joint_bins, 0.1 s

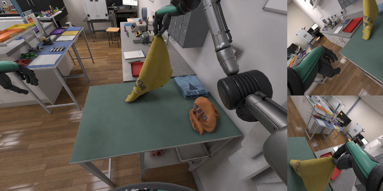R joints 68 20 -20 71 53 -82 -16, 650 -161 1299, 21 15 -97, 78 57 25, 0, tips 15 44 122, 18 59 126, 4 59 126, -13 51 121, -28 53 110. L joints 11 58 14 111 74 -76 -10, 470 369 1194, 16 -7 -98, -90 40 -17, 27, tips 15 -26 125, 21 -67 125, 4 -68 125, -13 -68 121, -28 -70 109. Torso joints 419. Base. Head -8 45. Camera 83 -11 1481, 70 -10 -71, -14 -99 0

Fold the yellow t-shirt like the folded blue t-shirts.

128 128 128 127 128 128 128 0 128 128 128 128 128 128 128 128 128 128 128 128 128 128 128 129 128 127 127 128 128 128 72 128 128 128 128 128 128 128 128 128 128 128 128 128 128 128 134 128 128 128 128 128
